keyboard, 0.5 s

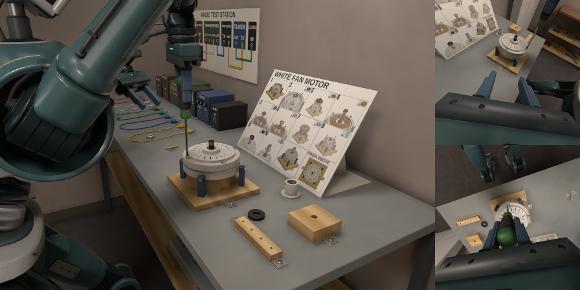R -80 171 766, 0 100 1, -41 -1 91, 29. L -207 242 978, 65 55 -52, -62 -1 -78, 48. Base. Camera 436, 0 36 93, 100 0 0

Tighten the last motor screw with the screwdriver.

R> f1 w2 e45 x27
